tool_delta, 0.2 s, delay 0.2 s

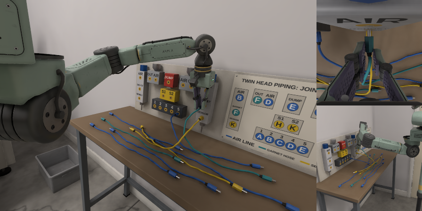R 199 176 629, 16 97 19, 77 0 -64, 13. Base. Camera 353, 2 29 96, 100 -8 0

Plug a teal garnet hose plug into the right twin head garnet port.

R505499501500500500487
